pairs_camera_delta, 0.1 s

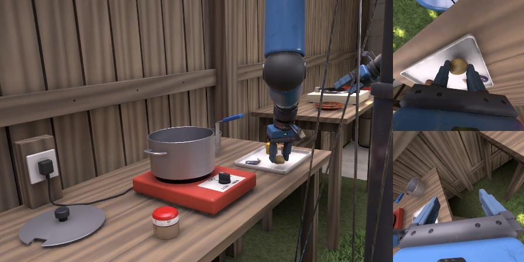R 625 -180 1448, -59 47 66, 79 14 60, 94. L 290 92 1204, 0 88 48, -98 10 -18, 40. Base. Camera 423, -6 -97 -23

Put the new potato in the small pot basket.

R: position x=+0 y=+0 z=+0 | L: position x=-14 y=-41 z=+1 rotation rx=+0.4 ry=+0.5 rz=+1.0 grip=-3 | base forward=+0 left=+0 turn_left=+0.0
